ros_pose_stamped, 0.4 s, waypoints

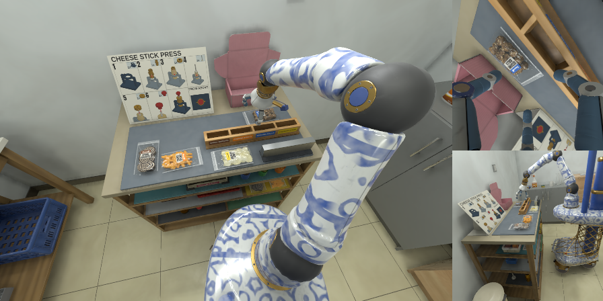R 598 41 918, 40 1 -92, -49 85 -20, 96, tips 0 -56 146, 49 28 147, -49 28 146. Base. Camera 11 154 1437, 58 2 -82, 4 -100 0
pose: {position: {x: 0.5981, y: 0.0408, z: 0.9183}, orientation: {x: -0.269, y: 0.942, z: -0.050, w: 0.196}}
gripper: {position: 0.0959}
thumb: {thumb_x: 0.0000, thumb_y: -0.0556, thumb_z: 0.1463}
index: {index_x: 0.0487, index_y: 0.0278, index_z: 0.1466}
middle: {middle_x: -0.0488, middle_y: 0.0280, middle_z: 0.1465}
base: {forward: 0.0000, left: 0.0000, turn_left: 0.000}

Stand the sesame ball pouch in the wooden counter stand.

pose: {position: {x: 0.6673, y: 0.0005, z: 0.9112}, orientation: {x: -0.127, y: 0.990, z: -0.053, w: 0.013}}
gripper: {position: 0.0963}
index: {index_x: 0.0487, index_y: 0.0276, index_z: 0.1466}
middle: {middle_x: -0.0494, middle_y: 0.0282, middle_z: 0.1469}
base: {forward: 0.0000, left: -0.0001, turn_left: 0.000}
